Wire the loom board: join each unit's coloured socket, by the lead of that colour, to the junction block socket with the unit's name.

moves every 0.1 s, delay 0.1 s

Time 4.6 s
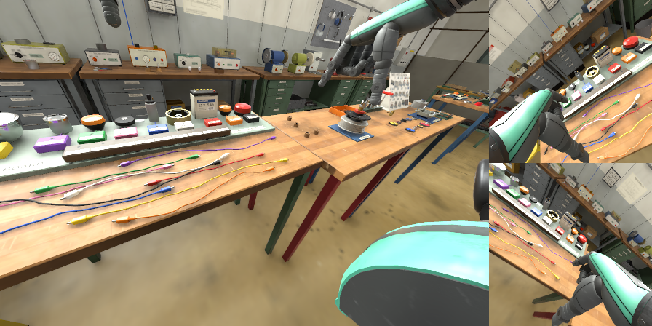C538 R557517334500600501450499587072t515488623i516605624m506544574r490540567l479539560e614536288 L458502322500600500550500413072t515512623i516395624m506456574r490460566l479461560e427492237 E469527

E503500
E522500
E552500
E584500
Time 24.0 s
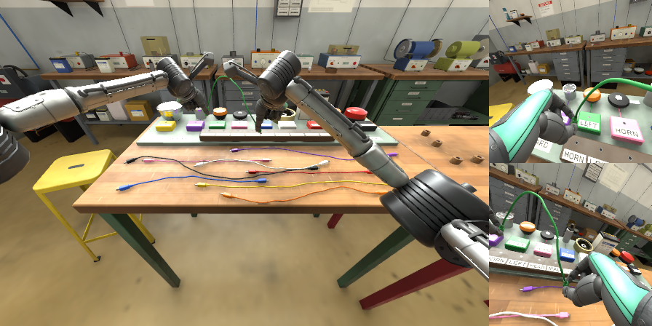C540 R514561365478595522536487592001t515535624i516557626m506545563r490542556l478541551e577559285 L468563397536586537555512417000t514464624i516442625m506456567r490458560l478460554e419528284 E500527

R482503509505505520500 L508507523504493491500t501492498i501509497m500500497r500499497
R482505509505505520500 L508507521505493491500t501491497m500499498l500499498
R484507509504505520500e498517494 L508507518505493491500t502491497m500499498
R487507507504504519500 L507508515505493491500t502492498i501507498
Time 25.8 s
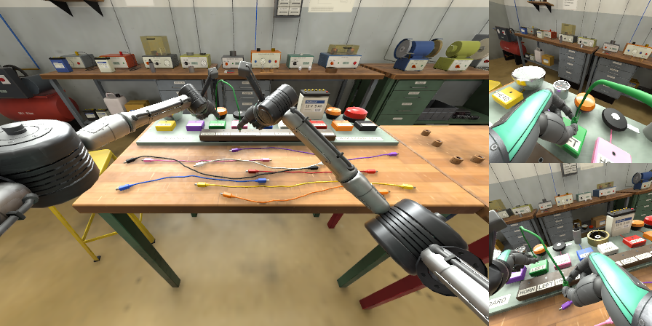C540 R502564372439570537551499586001t515535624i516557626m506545563r490542556l478541551e574572281 L474573411548571552570505429001t514465624i516442625m507456566r490459559l478460554e434539290 E500527

L499507500
L500505500
hold
hold
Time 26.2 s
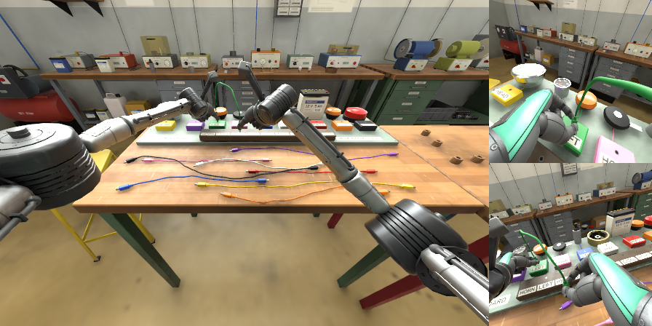C540 R502564372439570537551499586001t515535624i516557626m506545563r490542556l478541551e574572281 L474576411548571552570505429001t514465623i516442625m507456566r490459559l478460554e434540290 E500527

L500501500t501496499i501505498m500500501
Lt501495499i501506498
Lt501494499i501507498m500500499r500499499l501499499
L500501500t501490497i502510497
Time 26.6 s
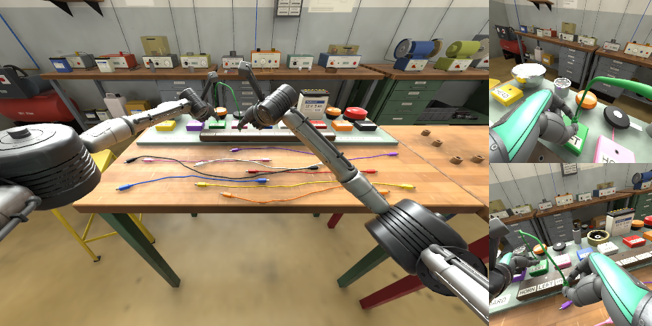C540 R502564372439570537551499586001t515535624i516557626m506545563r490542556l478541551e574572281 L474576411548571552570505429001t515465624i516442625m507456567r490459559l478460554e434540290 E500527

L500504500t501483494i503517494
L500507500t502476490i504523489m500500498r500500498l500500499
L501509501m500499498l500500498e503500501
L501511501i503523489m500499498r500499498l500499498e504501501
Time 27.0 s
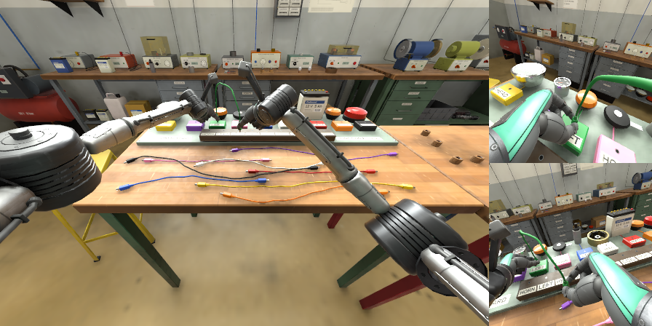C540 R502564372439570537551499586001t515535624i516557626m506545563r490542556l478541551e574572281 L474577411548571552570505429000t515464623i517443625m507456565r490458558l479459553e434541290 E500527

L501512501
L500513501m500500499
hold
Rt500511497i501490497r500501500
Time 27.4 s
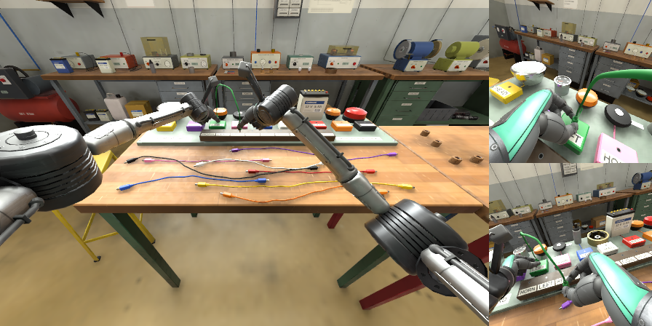C540 R502564372439570537551499586001t515535624i516557626m506545563r490542556l478541551e574572281 L474578411548570552570505429000t516463623i518443625m507455563r490457557l478458551e434541290 E500527

hold
hold
hold
hold
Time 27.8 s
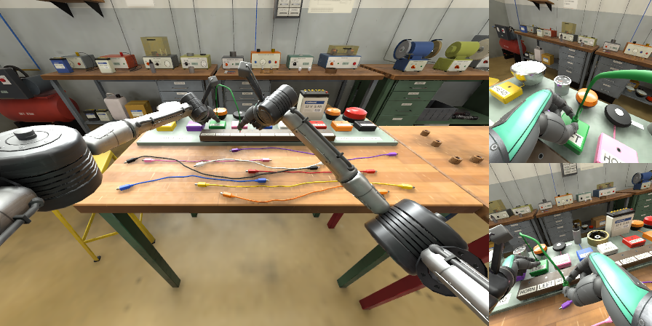C540 R502564372439570537551499586001t514535624i516557626m506545563r490543556l478541551e574572281 L474578411548570552570505429000t516463623i518443625m507455563r490457557l478458551e434541290 E500527

Lt501482493i501519492r499500499
L500509502t501485495i501516494
Lt501487496i501514495
L500508501t500488496i502513495
L500503500t500489497i501512496
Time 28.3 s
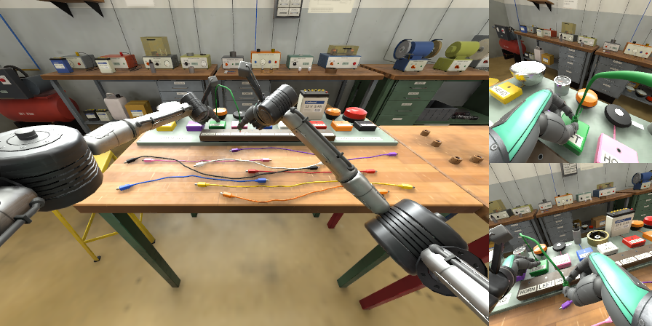C540 R502564372439570537551499586001t514535624i516557626m506545563r490543556l478541551e574572281 L474578412548570552570505429000t516463623i517443625m507455563r490457556l478458551e435541290 E500527

L500499499t500492498i501509497
L500498499t500497499i501503499
Lt501500500i501500500
Lt501501500i501499500
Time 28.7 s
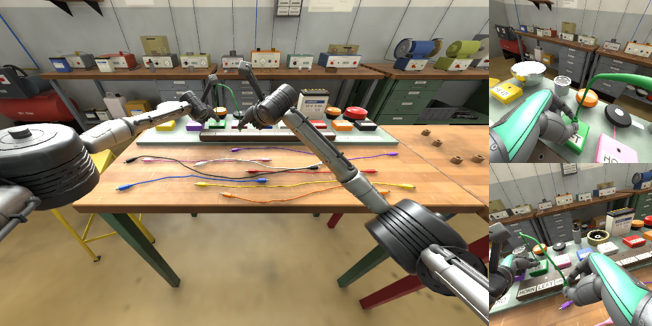C540 R502564372439570537551499586001t514535624i516557626m506545563r490543556l478541551e574572281 L474578411548571552570505429000t516464624i517442625m507455563r489457556l478458551e434540289 E500527

Rt502510496i502489496 Lt501502500i500499500
Lt500503500i499498500
Lt500506500i499494500m500500502r500501501l500501501
Li499494499m500501505r500501502l500500503
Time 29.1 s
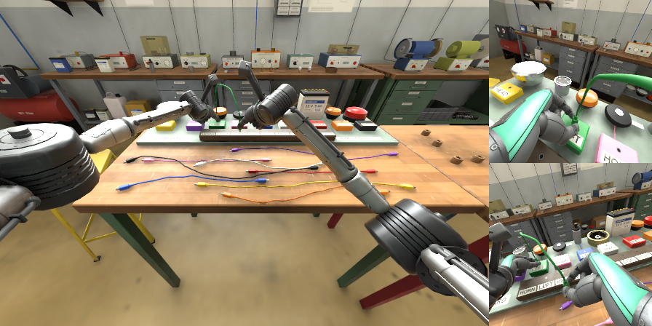C540 R502564372439570537551499586001t515535624i516557626m506545563r490543556l478541551e574572281 L474578411548571552570505429004t516466624i517440626m507455563r489457556l478458551e434540290 E500527

Lt499504500m500501504r500502506l500501504
Lt499502500i499498500m500501507r500501504l501503504
Lr501503504l501502505
Lm499500505r501502503l500500503
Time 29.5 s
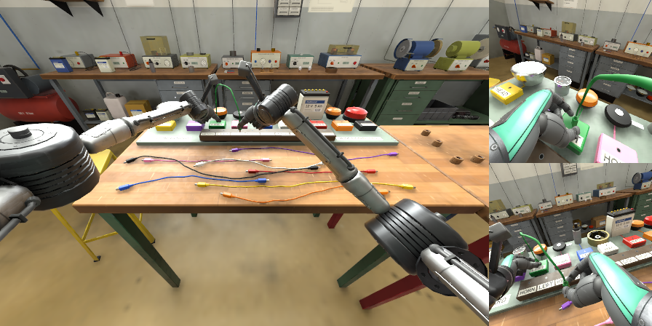C540 R502564372439570537551499586001t515535624i516556626m506545563r490543556l478541551e574572281 L474578411548571552570505429011t516472624i516434625m507456568r490459561l478460555e434540290 E500527

Lr500501503l500500503
Lm500500502r500500502
L499499500m500500502
L498496498r500499501l501500501
L496491495r500499501
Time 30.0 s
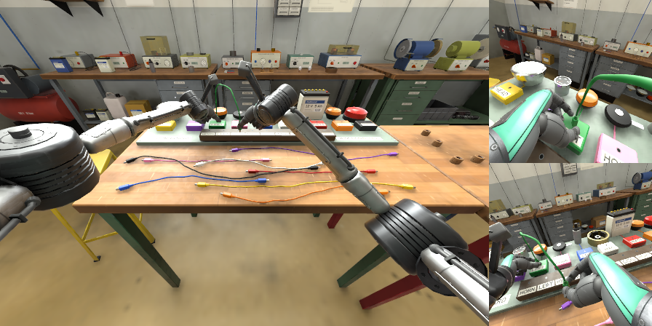C540 R502564372439570537551499586001t515535624i516556626m506545563r490543556l478541551e574572281 L474578411548571552570505429012t515472624i515433626m506457573r490461564l478461559e434540290 E500527

R499499500 L493485491r500499501
R498498500 L490482488t500499501i500502500r500500501
R492496504 L487481482t500497500i500505499m500500499l500500499
R487494510 L485482475501500500500t500499500i500502500m500499500l500501500
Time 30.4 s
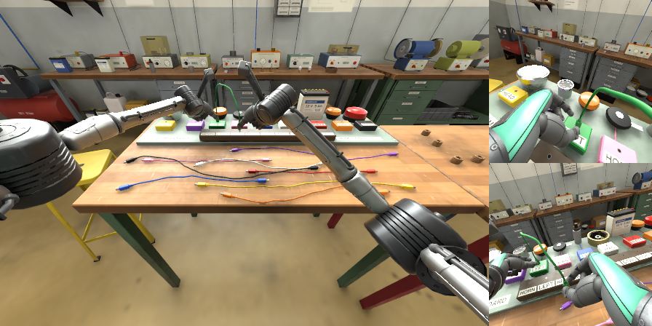C540 R501564372439570537551499586001t515535624i516556626m506545563r490543556l478541551e573572281 L471572408548571552570505429012t515472624i515434626m506457574r490460565l479461560e427538288 E500527

R481495518 L482485466e457488481
R477499523 L481486459m500500501e455488476
R476502526 L480489455e456492473
R478504527 L481492453l500499500e459497471
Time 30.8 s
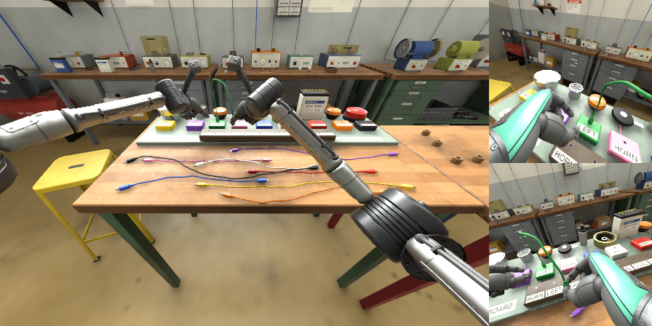C540 R496563377439570537551499586001t515535624i516556626m506545563r490543556l478541551e565568284 L465566397547570553570506429010t515471624i516436626m506456574r490460566l479461560e410533281 E500527

R481507527 L482497454e462498468
R483509524500500500500 L485501457
R488512517t502511497i501491497 L489504468
R493514511 L493506480
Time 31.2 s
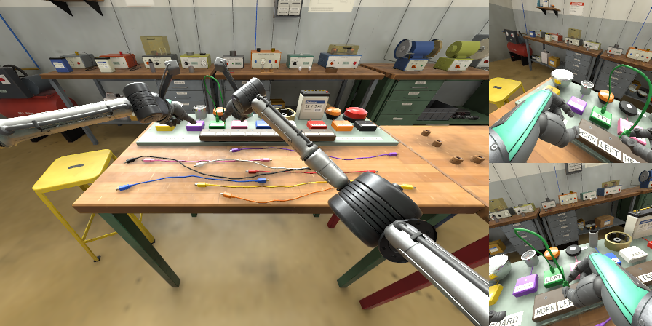C540 R487565388439570536551499586001t515535624i516556626m506545563r490543556l478541551e554561287 L457563378547570553570506429010t515471624i516436626m506457575r490460566l479461560e395532268 E500527

R498513506 L497504492
R500510502
R500506500
R500502499
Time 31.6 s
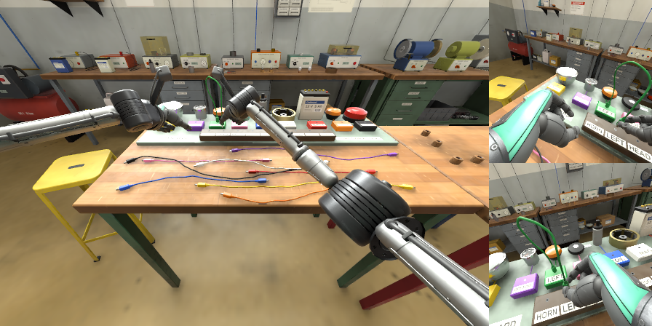C540 R484571393439570536551500586001t515535624i516557626m506545563r490543556l478541551e550560287 L454565371548570553570506429010t515471624i516436626m506457575r490460566l479461560e392533265 E500527

hold
hold
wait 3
R501500500
hold
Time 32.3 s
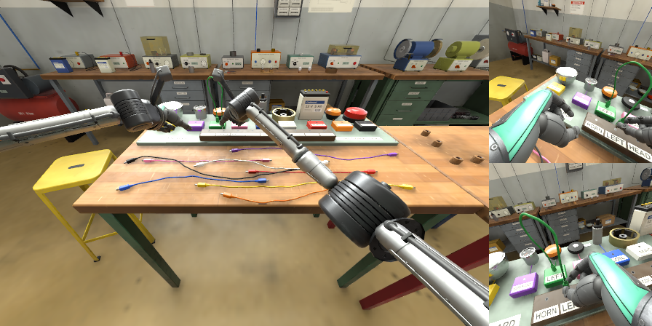C540 R484571393439570536551499586001t515535624i516557626m506545563r490543556l478541551e550561287 L455565371548570553570506429010t515471624i516436626m506457575r490460566l479461560e392533265 E500527

hold
hold
R500501500501500499500
R500502499
R501504499502500498500
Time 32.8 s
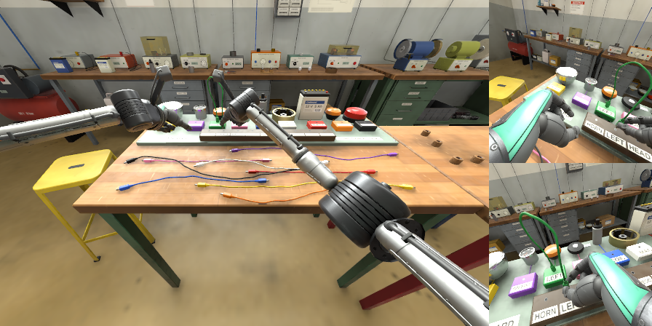C540 R485572393439570537551499586001t515535624i516557626m506545563r490543556l478541551e551561287 L455565371548570553570506429010t515471624i516436626m506457575r490460566l479461560e392533265 E500527

R501505499502500498500
R501506499502500498500
R500506500
R500505500
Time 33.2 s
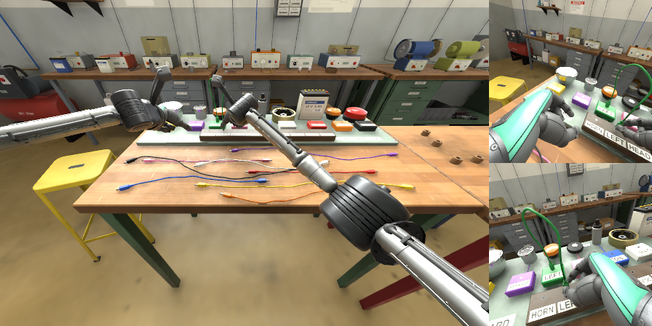C540 R485574393441571539551495586001t515535624i516557626m506545563r490543556l478541551e551563286 L455565371548570553570506429010t515471624i516436626m506457575r490460566l479461560e392533265 E500527

R500503499
hold
R500502500
hold
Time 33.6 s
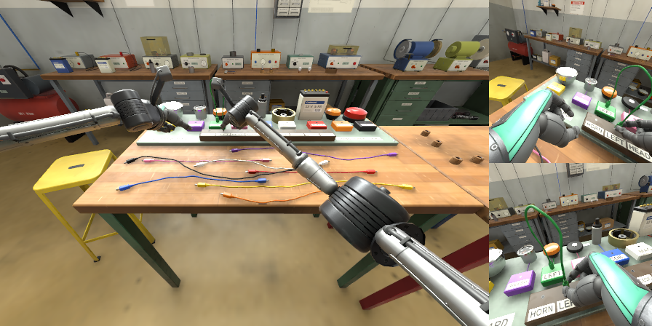C540 R485575393441571539551495586001t515535624i516557626m506545563r490543556l478541551e551564286 L455565371548570553570506429010t515471624i516436626m506457575r490460566l479461560e392533265 E500527

hold
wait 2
R500505500t501513496i502487495
R500508500t503521492i504480491m500500501l500500501
R500510501t503525490i505475489 L500500500
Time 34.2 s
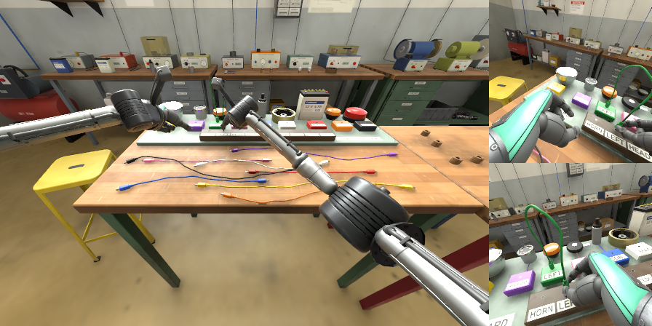C540 R485575393441571539550495586000t516535624i516557626m506545563r490543556l478541551e551564286 L455565371548570553570506429010t515471624i516436626m506457575r490460566l479461560e392533265 E500527

R499511501
R499512501t502525489m500500499l501500500
R499513501i505475488
R499511501
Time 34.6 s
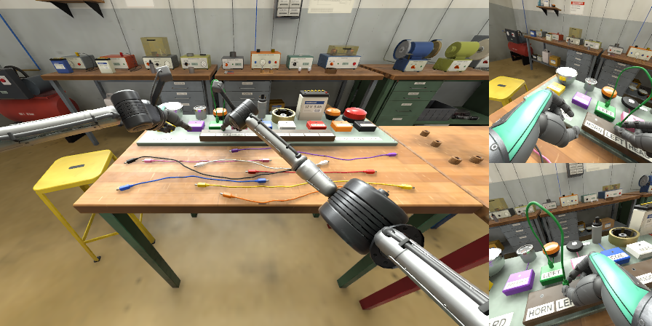C540 R485577393441571539550494586000t517537624i516557626m506545564r490543556l478541551e551565286 L454565372548570553570506429010t515471624i516436626m506457575r490460566l479461560e391533265 E500527

R499510501499501499500t500523490
hold
hold
hold
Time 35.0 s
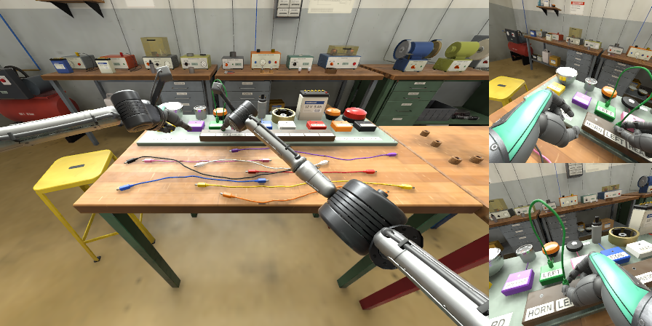C540 R485577393441570540551494586000t518537624i516557626m506545563r490543556l478541551e551565286 L454565372548570553570506429010t515471624i516436626m506457575r490460566l479461560e391533265 E500527

hold
R499510500
R499510499
hold
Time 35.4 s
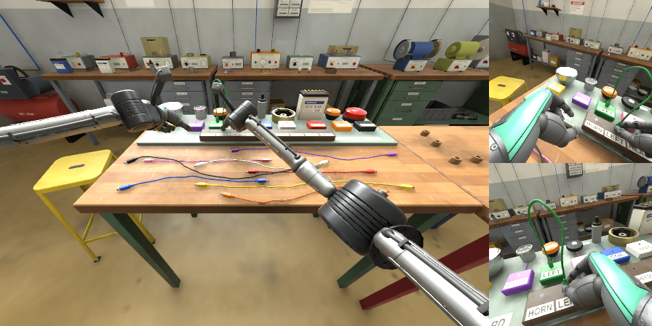C540 R485577393441570540551494586000t518537624i516557626m506545563r490543556l478541551e551565286 L455565372548570553570506429010t515471624i516436626m506457575r490460566l479461560e391533265 E500527

R499509500t499523490
R500504500
R500500500t499518494i504480492
R500499500t500506498i501493498
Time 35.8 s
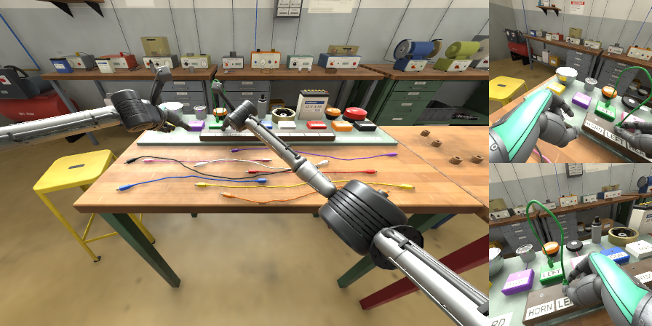C540 R485577393442571540551494586000t517537624i516557626m506545563r490543556l478541551e551565286 L455565372548570553570506429010t515471624i516436626m506457575r490460566l479461560e392533265 E500527

Rt501500500i499500500
Rt500499500i495501500
Rt500498500i499502500
Rt500498499i499502499
Rt500494500i498506499m500500502r500499501l500499501
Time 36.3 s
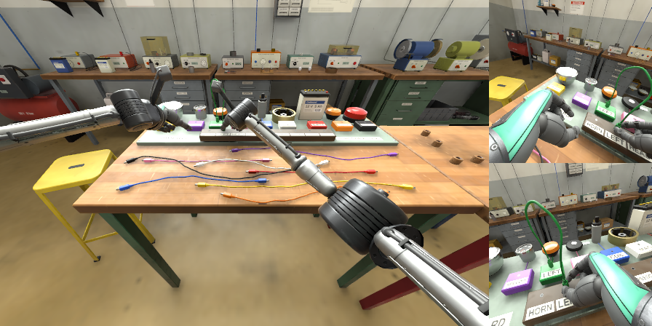C540 R485577393442571539551494586003t517534624i517559627m506545563r490543556l478541551e551564286 L455565371548570553570506429010t515471624i516436626m506457575r490460566l479461560e392533265 E500527

Rt499493500i498508499r500500503l500499504
Rt499495501i499506500m500499507r500498506l500499503
Rm500499504r500499503l501499506
Rt499499500m500499507r500497504
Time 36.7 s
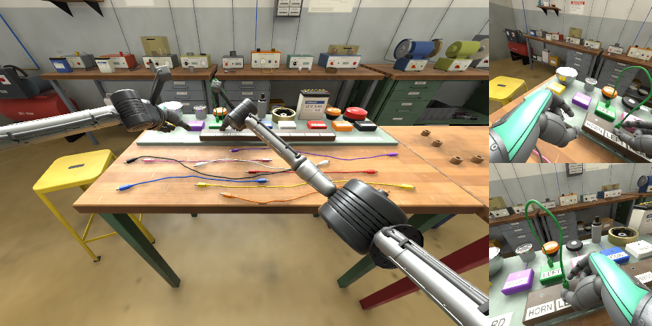C540 R485577392442571539551494586012t516528624i515566625m507545565r490542559l478540554e551564286 L455565371548570553570506429010t515471624i516436626m506457575r490460566l479461560e392533265 E500527

Rt499500500i500499500m500500505r500499505l501499504
Rm500500505r500499503l500500502
Rr500500502l500500501
R501499499r500500501
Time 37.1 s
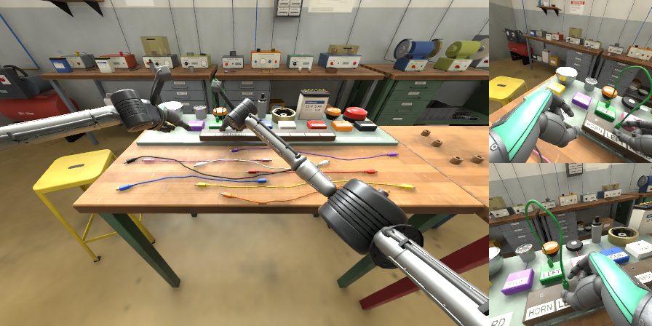C540 R485577392442571539551494586013t516527624i515567626m507543572r490540564l479539559e551564286 L455565371548570553570506429010t515471624i516436626m506457575r490460566l479461560e392533265 E500527

R503495497e507499502
R506490495
R511484493500499499500 L500499499499500501500
R514480491500498497500i500499500 L499498498498500502500
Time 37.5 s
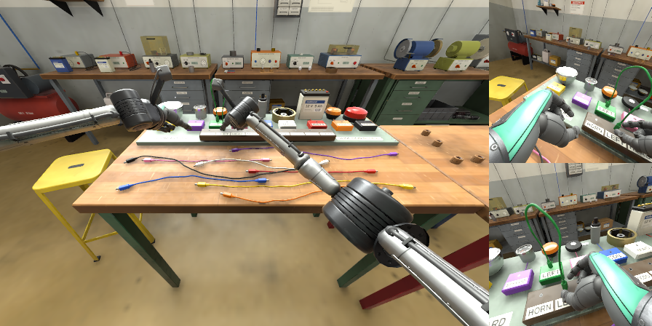C540 R486576392442571539551494586012t515527624i515566626m507544574r490540566l478539559e554564286 L455565371548570553570506429010t515471624i516436626m506457575r490460566l479461560e392533265 E500527

R517483489500497492500t500505499i500495499 L498496494495501507500
R519487487500495486500t500501500i500498500 L497495491493502512500
R523490485499493483500t500504499i500496499 L496494488491502515500e505485503
R528490483498493481500t500499500i500501500 L495495487489502515500
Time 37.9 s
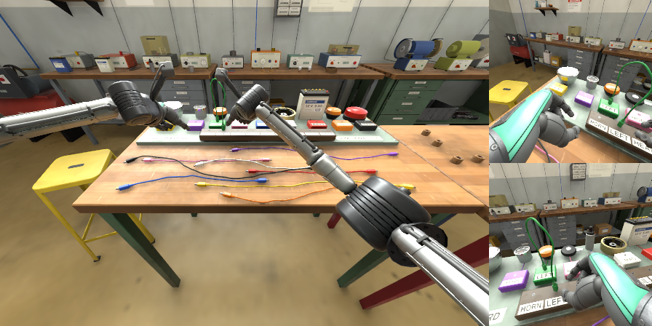C540 R493568387448577537547489588008t515530624i516563625m507544574r490540566l478539559e560563286 L453564369541578548568508428010t515471624i516436626m506457575r490460566l479461560e392531265 E500527

R532490480498493481500 L494495485489502515500
R534491478498492480500 L493498484489502516500
R536492479498492480500e532492497 L494500483489502516500
R537492479498492481500e532490496 L496501483489503516500
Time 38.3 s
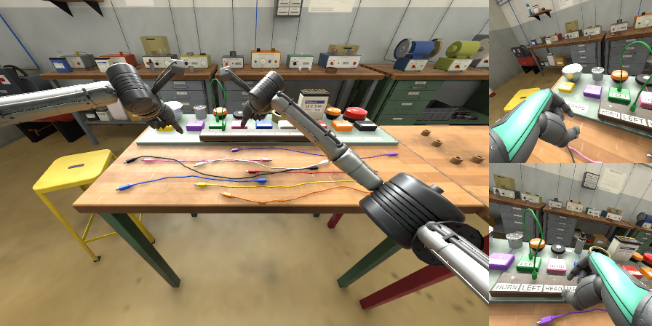C540 R506565379468589531533480592009t515529624i516564625m507544574r490540566l478539559e571561286 L450563363524591534564512424010t515471624i516436626m506457575r490460566l479461560e394526266 E500527

R538493480498492481500 L498505484489503516500
R539494480498492480500 L501508485489502516500
R539497481498493480500 L505513488489502516500
R539498481498493481500 L509514491489502515500e520493516
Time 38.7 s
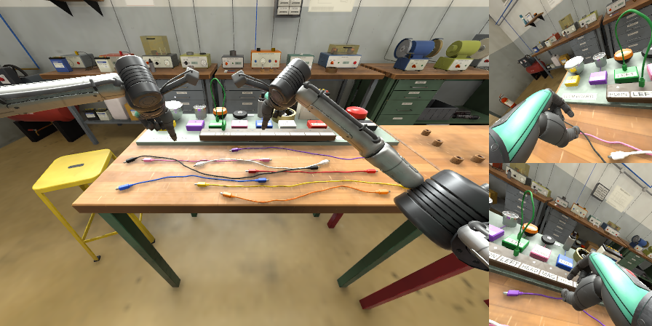C540 R523562370491596527517475595010t515529624i516564625m507544574r490540566l478539559e584558284 L448565355503598519559514420010t515471624i516436626m506457575r490460566l479461560e397523269 E500527

R539500482498493481500 L513516494489502515500e526491519
R540502483498493481500 L515515497489502516500e529494520
R540505484498493480500 L517516499489502516500e533499522
R540507485498492480500 L518514500489502516500e536499521
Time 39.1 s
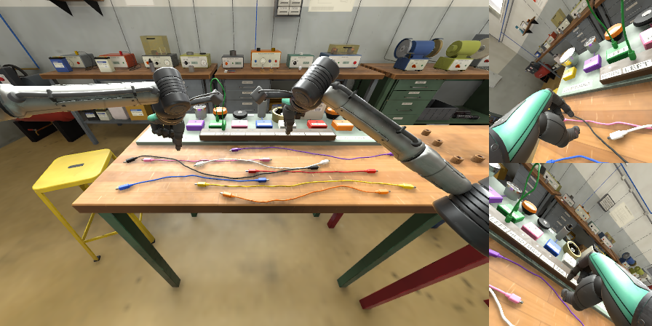C540 R537562363512596525502475597010t515529624i516564625m507544574r490540566l478539559e595555278 L452571352484599506554513417010t515471624i516436626m506457575r490460566l479461560e407520276 E500527

R539512486497492481500 L519514500489502516500
R538515487498493481500 L520513501489503516500
R535521488498493481500 L520513501490503515500
R531526490498493481500 L519512501490503515500
